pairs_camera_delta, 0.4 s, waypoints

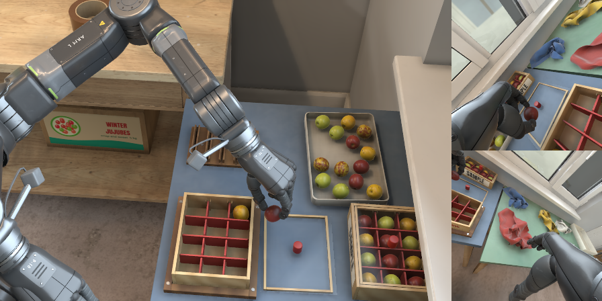R -238 236 915, -1 65 76, 90 34 -29, 96, tips 15 -12 123, 21 106 124, 4 106 125, -13 107 122, -28 104 102. L 89 111 1142, 12 71 69, -82 -33 48, 15, tips 15 -26 124, 15 -68 126, 7 -44 65, -10 -42 58, -21 -41 52. Camera 1034, 0 -66 -76

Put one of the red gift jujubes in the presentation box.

R: position x=+0 y=+0 z=+0 | L: position x=-58 y=+58 z=-43 rotation rx=-1.8 ry=+9.2 rz=+7.7 grip=-14 thumb thumb_x=+1 thumb_y=-7 thumb_z=-2 index index_x=+1 index_y=+7 index_z=-2 middle middle_x=+0 middle_y=+0 middle_z=+0 ring ring_x=+0 ring_y=+0 ring_z=+0 little little_x=+1 little_y=+1 little_z=+1
